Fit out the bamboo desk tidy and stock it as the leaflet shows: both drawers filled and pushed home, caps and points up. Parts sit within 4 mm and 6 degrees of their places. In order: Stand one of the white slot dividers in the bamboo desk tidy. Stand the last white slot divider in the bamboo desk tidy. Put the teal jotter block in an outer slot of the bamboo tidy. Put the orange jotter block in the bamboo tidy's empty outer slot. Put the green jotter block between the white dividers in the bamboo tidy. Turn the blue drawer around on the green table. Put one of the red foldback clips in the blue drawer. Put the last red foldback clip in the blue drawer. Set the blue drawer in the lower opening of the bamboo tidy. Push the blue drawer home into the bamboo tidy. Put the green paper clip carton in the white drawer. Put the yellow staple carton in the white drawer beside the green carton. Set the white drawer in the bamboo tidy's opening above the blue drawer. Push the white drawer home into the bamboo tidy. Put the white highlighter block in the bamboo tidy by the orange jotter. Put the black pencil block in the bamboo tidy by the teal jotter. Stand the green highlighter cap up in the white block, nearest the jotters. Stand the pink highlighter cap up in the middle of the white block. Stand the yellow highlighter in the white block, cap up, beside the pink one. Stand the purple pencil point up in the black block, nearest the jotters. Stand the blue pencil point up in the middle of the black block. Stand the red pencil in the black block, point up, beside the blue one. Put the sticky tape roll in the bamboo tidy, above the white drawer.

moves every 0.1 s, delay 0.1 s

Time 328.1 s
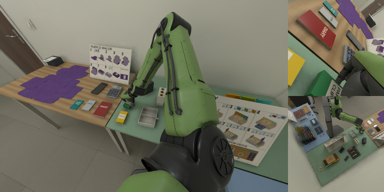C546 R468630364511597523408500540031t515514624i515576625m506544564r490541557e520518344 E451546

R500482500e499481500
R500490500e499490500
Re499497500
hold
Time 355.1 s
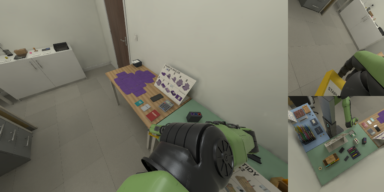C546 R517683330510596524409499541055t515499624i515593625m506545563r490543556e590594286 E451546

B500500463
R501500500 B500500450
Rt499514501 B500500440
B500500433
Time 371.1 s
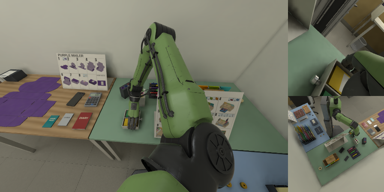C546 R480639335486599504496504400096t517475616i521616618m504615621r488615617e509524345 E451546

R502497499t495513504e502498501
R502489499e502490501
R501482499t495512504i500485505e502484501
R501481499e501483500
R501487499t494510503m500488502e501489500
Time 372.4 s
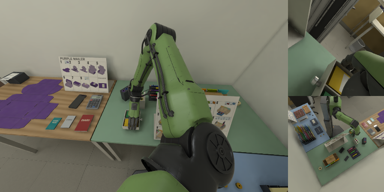C546 R480639334486599503496502400096t515474616i521616618m504615621r488615617e510524345 E451546

R500488499e501488500
R500484499t497509503r500493503e501485500
R500480500e501481500
R500476500e501478500
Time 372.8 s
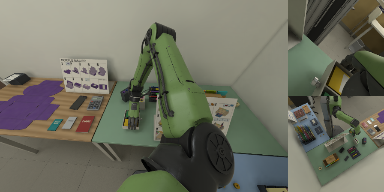C546 R480639334486599503496502400096t514474616i521615618m505615621r488614617e510524345 E451546

R500473500t497509503m500488502r500491503e502476500
R500472500e502476499
R501473500e502477500
R502475499e501478500
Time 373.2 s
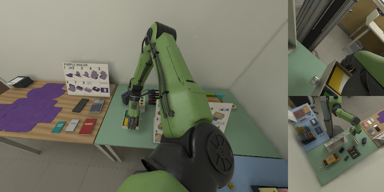C546 R480637334486599502496502400096t516474616i521616618m505615621r488614618e510523345 E451546

R502476499e500478500
R501477499e500478500
R501477500e500478500
R501477500e500478500
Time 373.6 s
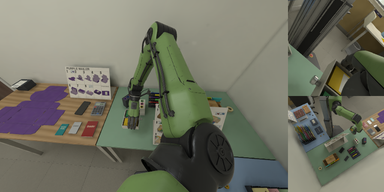C546 R480637334486599502496501400096t516474616i521616618m505615621r488614618e510523345 E451546

R502476499e501478500
R501476499e501478500
R501476500e501478500
R501476500i500484505m500487502r501490503e500478500
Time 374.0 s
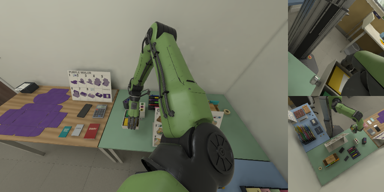C546 R480638334486599502496501400096t516474616i521616618m505615621r488614618e510523345 E451546

R501476500e501478500
R501475499e501477500
R501475499e501478500
R502476500e501478500
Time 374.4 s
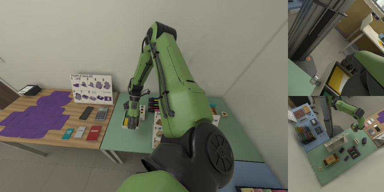C546 R480637334486599502496501400096t517474616i521615618m504614621r488614618e510523345 E451546

R502476500e501478500
R501476499e500478500
R501476499e500478500
R501476500e500478500
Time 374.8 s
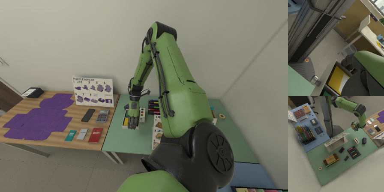C546 R480637334486599502496501400096t517474616i521615618m504614621r488614618e510523345 E451546

R501476500e501478500
R501477499e500478500
R501478499e500479500
R501480500t494510503i500486505m501487503r501491503e500480500
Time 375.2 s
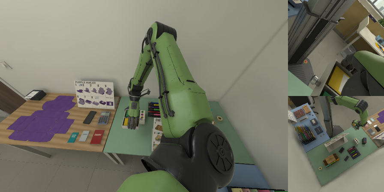C546 R480638334486599502496502400096t517474616i521615618m504614621r488614618e510523345 E451546

R501484500e499483500
R500489500e500489500
R500493500e500495500
Re500498500
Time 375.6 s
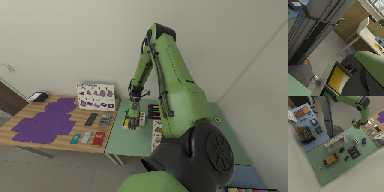C546 R481639334486599503496502400096t517474616i521615618m505615621r488614618e510524345 E451546

hold
R499499499
R499499499
hold
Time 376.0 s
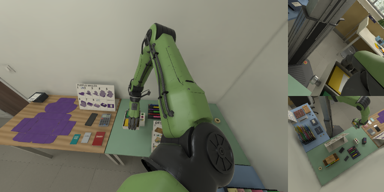C546 R481639334486599503496502400096t517474616i521615618m505615622r488614618e510524345 E451546

B500500498
B500500492
B500500481
B500500469
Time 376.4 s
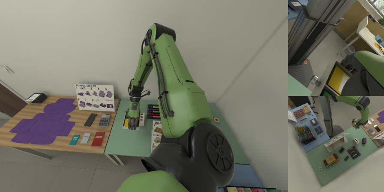C546 R481639334487599503496503400096t517474616i521615618m505615622r488614618e510524345 E451546

B500500458
B500500449
B500500440
B500500433
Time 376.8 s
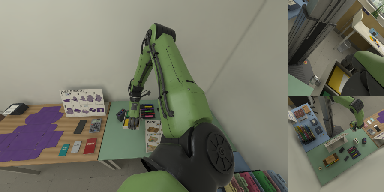C546 R481639334487599503496502400096t517474616i521615618m505615622r488614618e510524345 E451546

B500500428
B500500425
B500500424
R500500500 B500500424
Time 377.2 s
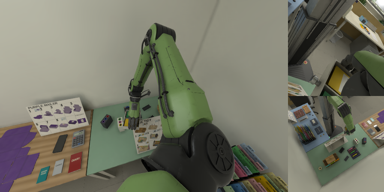C546 R481639334486599503496502400096t517474616i521615618m505615622r488614618e506524345 E451546

B500500425
R500499499 B500500429
Ri500485506m500487502r501490503 B500500435
B500500443
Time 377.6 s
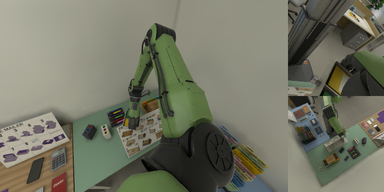C546 R481639334486599503496502400096t517474616i521615618m505615622r488614618e507525345 E451546

B500500451
R498499499 B500500461
B500500472
Ri500483506 B500500483
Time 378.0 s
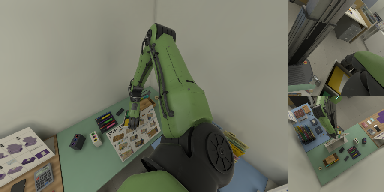C546 R480639334486599503496502400096t517474616i522616618m505615621r488614618e508524345 E451546

B502500494
B512500500
R498499500 B526500501
B536500501
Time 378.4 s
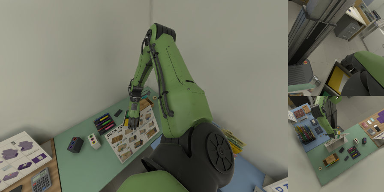C546 R480639335486599503496503400096t517474616i522616618m505615621r488614618e509525346 E451546

B535500501
B523500501
B508500496
B500500482
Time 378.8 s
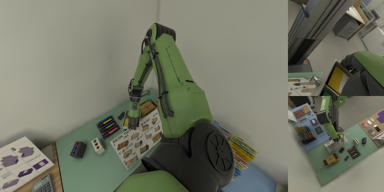C546 R482640333487599502496502400096t517474616i522616618m505615621r488614618e513524342 E451546

B499500464
B499500453
B500500452
B500500462
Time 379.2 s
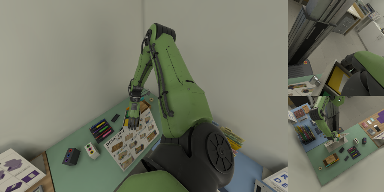C546 R480639335486599503496503400096t517474616i522616618m505615621r488614618e506524346 E451546

B500500479
hold
hold
hold
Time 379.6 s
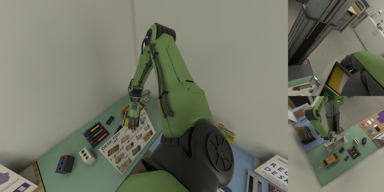C546 R480639334486599503496502400096t517474616i522616618m505615621r488614618e509524346 E451546

hold
hold
hold
hold
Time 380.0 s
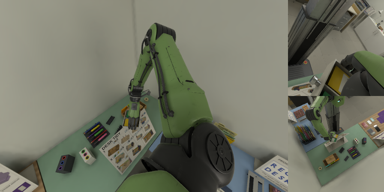C546 R481639334487599503496502400096t517474616i522616618m505615621r488614618e510524345 E451546

hold
hold
R499498509500502500500
R500496520500505500500
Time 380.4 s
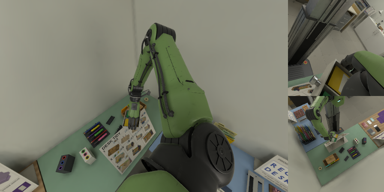C546 R481639335487599503496502400096t517474616i522616618m505615621r488614618e510524345 E451546

R502494530501508500500
R504493536501510500500
R506491539502511500500
R507490539502511500500
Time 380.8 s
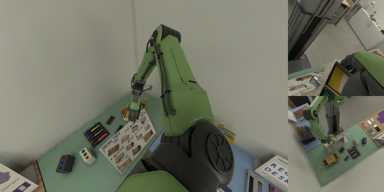C546 R481637346487599505485503401096t517474616i522616618m505615621r488614618e515526346 E451546

R509489538501511500500
R511489538501511500500
R513488537501511500500
R516487536502511500500
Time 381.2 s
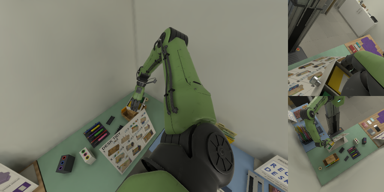C546 R487632366488599509466505406096t517474616i522616618m505615621r488614618e522528347 E451546

R518486534502511500500
R520486532502511500500
R521485531502511499500
R523484530501511499500
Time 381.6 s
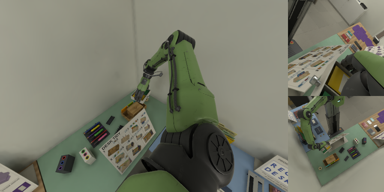C546 R495625381490599513451506413096t517474616i522616618m505615621r488614618e529530347 E451546

R524484528501512499500
R525485525501511499500
R520488519501508500500
R513491512501505500500
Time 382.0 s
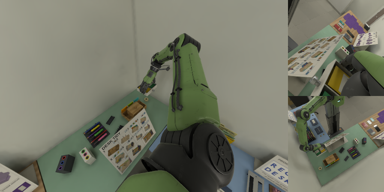C546 R506619393493599515437507422096t517474616i522616618m505615621r488614618e534533347 E451546

R506495506501503500500
hold
hold
hold
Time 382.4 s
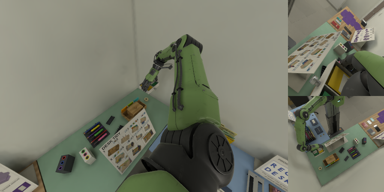C546 R509617395494598516434508425096t517474616i522616618m505615621r488614618e536533347 E451546

hold
hold
R500500499
R500502499e499503500
R500506500e499507500
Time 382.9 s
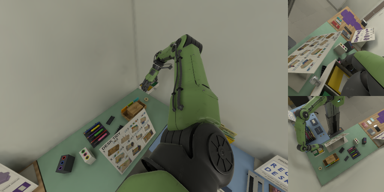C546 R508618395494598516434508425096t517474616i522616618m505615621r488614618e536533347 E451546

R499510500e499511500
R499513500e499515500
R500516500e499518500
R500519500e499520500
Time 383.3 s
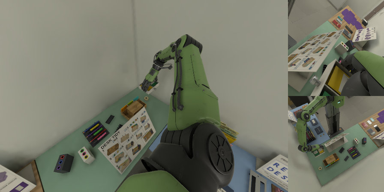C546 R508617395494598516434508425096t517474616i522616618m505615621r488614618e536532347 E451546

R500523500e499521500
R499526500e499523500
R499526500e499523500
R500523500e499522500
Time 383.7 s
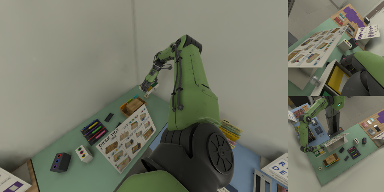C546 R508619395494598517434509425096t517474616i522616618m505615621r488614618e536532347 E451546

R500520500e499521500
R500521500e499522500
R499521501e499522500
R499521500e499522500
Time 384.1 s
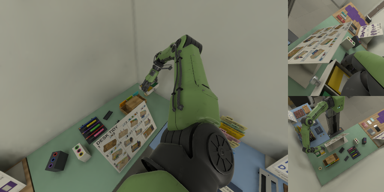C546 R509619395494598517434509425096t517474616i522616618m505615621r488614618e536532347 E451546

R499521501e499522500
R500522500e499522500
R500522500e499522500
R500522500e499522500
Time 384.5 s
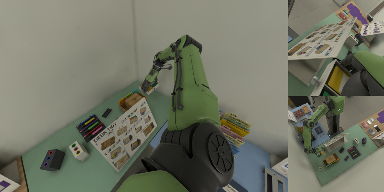C546 R509619395494598517434509425096t517474616i522616618m505615621r488614618e536532347 E451546

R499522500e499522500
R499522500e499522500
R499522501e499522500
R500522501e499522500
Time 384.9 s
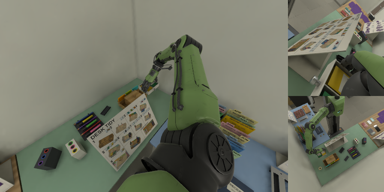C546 R508619395494598517434509425096t517474616i522616618m505615621r488614618e536532347 E451546

R500522500e499522500
R500522500e499522500
R499521500e499522500
R499521501e499521500
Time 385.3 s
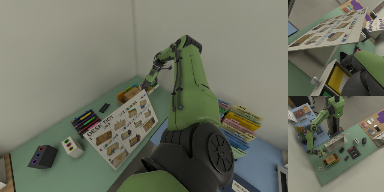C546 R509619395494598517434509425096t517474616i522616618m505615621r488614618e536533347 E451546

R500522501e499522500
R500522501e499522500
R500522500e499522500
R499521500e499522500
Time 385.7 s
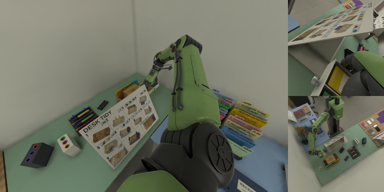C546 R509619395494598517434509425096t517474616i522616618m505615621r488614618e536532347 E451546

R499521500e499521500
R499522500e499522500
R500522500e499522500
R500521501e499522500
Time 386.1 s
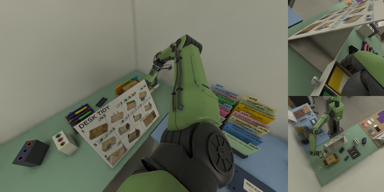C546 R508619395494598517434509425096t517474616i522616618m505615621r488614618e536532347 E451546

R500518501i500482506m501488502e499521500
R499515500e499520500
R499511500e499514500
R500507500e499509500
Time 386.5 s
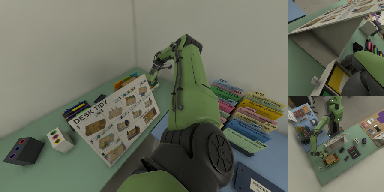C546 R508617395494599516434508425096t517474616i522616618m505615621r488614618e536533347 E451546

R500504499e499505500
hold
hold
hold
R494500495499500500500
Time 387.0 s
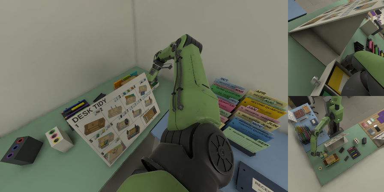C546 R508617395494598516434508425096t517474616i522616618m505615621r489614618e536533347 E451546

R486500489498500501500
R478499482497499502500
R475498477496499502500
R479498480497499501500
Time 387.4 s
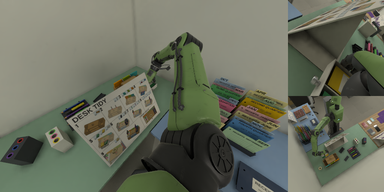C546 R503618390492599513435505424096t517474616i522616618m505615621r489614618e536531346 E451546

R486498486498499501500
R494499492
hold
hold
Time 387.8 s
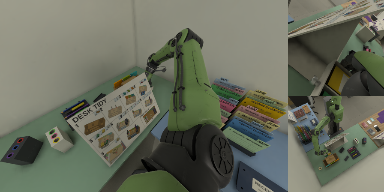C546 R496617384491599509436501423096t517474616i522616618m505615621r489614618e535529346 E451546

hold
hold
R500503500e500504500
R500508500e500509500
R500509499e500510500
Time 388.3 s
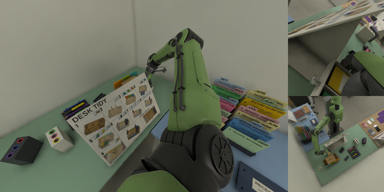C546 R496617384491599509436501423096t517474616i522616618m505615621r489614618e535529346 E451546

R499504500e500506500
hold
hold
hold
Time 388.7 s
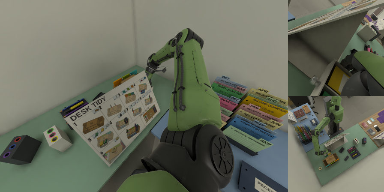C546 R496617384491599509436501423096t517474616i522616618m505615621r489614618e535529346 E451546

hold
R499499500
R497499501502501500500
R495499502
R495499502502500499500
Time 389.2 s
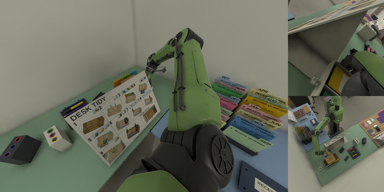C546 R496617384491599510435502424096t517474616i522616618m505615621r489614618e535528346 E451546

R495499503502500499500
R496500503502501499500
R497500502
R499499501501500500500
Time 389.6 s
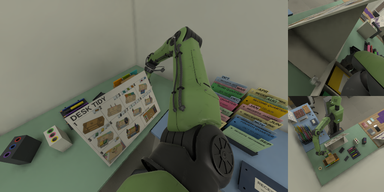C546 R494617385493599513435505424096t517474616i522616618m505615621r489614618e533528346 E451546

hold
hold
hold
B502500500
B505500500
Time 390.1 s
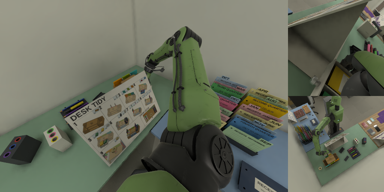C546 R494617386493599514435506424096t517474616i522616618m505615621r489614618e533527346 E451546

R499500500 B507500500
B507500500
B506500500
hold
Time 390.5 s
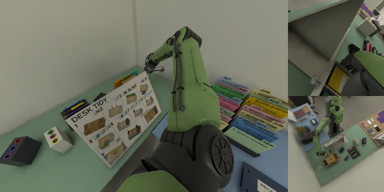C546 R494617386493599514435506424096t517474616i522616618m505615621r489614618e533527346 E451546

B501500500
B501500500
B502500500
B503500500
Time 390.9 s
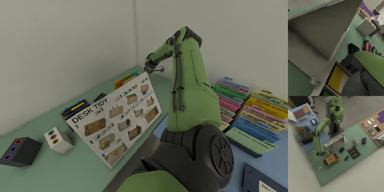C546 R493617386493599514435506424096t517474616i522616618m505615621r489614618e533528346 E451546

B504500500
B504500500
B505500500
B505500500
